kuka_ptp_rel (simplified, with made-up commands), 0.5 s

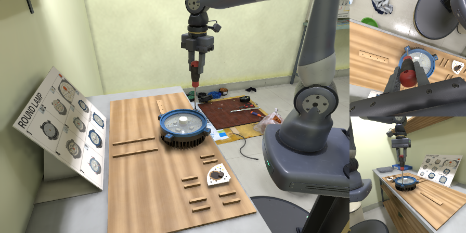R joints 18 16 86 1 77 -75, 440 -119 249, 1 1 -100, -84 55 0, 31. Torso joints 501. Camera 384 696 545, 15 -84 -52, -99 -16 -2

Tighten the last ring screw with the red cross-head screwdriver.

PTP_REL {A1 0.16, A2 0.31, A3 0.94, A4 0.13, A5 -1.00, A6 -24.74}
GRIP(21.5)
